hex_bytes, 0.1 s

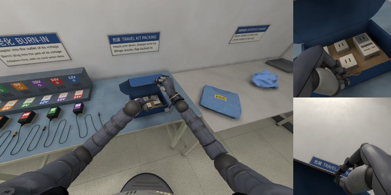R 57 366 503, -66 17 73, -5 -98 19, 0, tips 16 37 124, 20 50 126, 7 45 63, -10 43 56, -22 41 51. L 1 516 393, 39 91 11, 26 0 -97, 0, tips 15 -37 125, 21 -51 126, 5 -51 124, -12 -51 122, -28 -50 109. Head 1 46. Camera 587, 0 72 70, 100 0 0

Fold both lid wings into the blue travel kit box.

836827797887802842FFF7F87CF80580782680B800800800800800800800800800800800800800800800FFF8008308087FF7E18098007EB8028007EC8017FE7EC802800800
